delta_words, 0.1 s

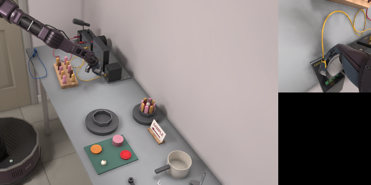R -81 1249 1607, 80 60 -5, -43 64 64, 3, tips 16 27 91, 16 48 92, 5 37 53, -8 36 47, -18 35 43. Base. Camera 1295, 7 64 76, 99 -11 0

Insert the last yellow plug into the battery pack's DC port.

R right 3 up 1 away 2 tipaway 0 close 3t500512494i502489493m500500500r500500500l500499500 B500500500
